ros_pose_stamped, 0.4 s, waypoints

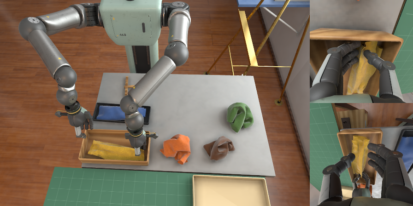R 654 -185 929, 17 5 -98, -99 0 -17, 30, tips 0 -24 145, 23 23 147, 0 23 147, -23 23 147. L 692 58 816, 15 1 -99, 99 -1 15, 10, tips 0 14 145, 23 -11 147, 0 -13 146, -23 -13 146. Base. Camera 1097 191 1870, -54 -6 -84, -5 100 -4
right_pose: {position: {x: 0.6544, y: -0.1852, z: 0.9292}, orientation: {x: -0.706, y: 0.703, z: -0.044, w: 0.077}}
right_gripper: {position: 0.0296}
right_thumb: {thumb_x: 0.0000, thumb_y: -0.0242, thumb_z: 0.1452}
right_index: {index_x: 0.0230, index_y: 0.0229, index_z: 0.1468}
right_middle: {middle_x: 0.0000, middle_y: 0.0230, middle_z: 0.1467}
right_ring: {ring_x: -0.0230, ring_y: 0.0231, ring_z: 0.1469}
left_pose: {position: {x: 0.6917, y: 0.0585, z: 0.8161}, orientation: {x: 0.707, y: 0.703, z: 0.059, w: 0.050}}
left_gripper: {position: 0.0097}
left_thumb: {thumb_x: 0.0000, thumb_y: 0.0142, thumb_z: 0.1451}
left_index: {index_x: 0.0230, index_y: -0.0107, index_z: 0.1471}
left_middle: {middle_x: 0.0000, middle_y: -0.0131, middle_z: 0.1464}
left_ring: {ring_x: -0.0230, ring_y: -0.0135, ring_z: 0.1464}
base: {forward: 0.0000, left: 0.0000, turn_left: 0.000}

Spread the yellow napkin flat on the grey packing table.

right_pose: {position: {x: 0.6544, y: -0.1849, z: 0.9292}, orientation: {x: -0.705, y: 0.704, z: -0.041, w: 0.076}}
right_gripper: {position: 0.0297}
right_thumb: {thumb_x: 0.0000, thumb_y: -0.0244, thumb_z: 0.1452}
right_index: {index_x: 0.0230, index_y: 0.0231, index_z: 0.1468}
right_middle: {middle_x: 0.0000, middle_y: 0.0231, middle_z: 0.1467}
right_ring: {ring_x: -0.0230, ring_y: 0.0232, ring_z: 0.1468}
left_pose: {position: {x: 0.6914, y: 0.0586, z: 0.8170}, orientation: {x: 0.707, y: 0.703, z: 0.059, w: 0.050}}
left_gripper: {position: 0.0000}
left_thumb: {thumb_x: 0.0000, thumb_y: 0.0066, thumb_z: 0.1448}
left_index: {index_x: 0.0230, index_y: -0.0030, index_z: 0.1465}
left_middle: {middle_x: 0.0000, middle_y: -0.0058, middle_z: 0.1464}
left_ring: {ring_x: -0.0230, ring_y: -0.0067, ring_z: 0.1464}
base: {forward: 0.0004, left: -0.0004, turn_left: 0.000}
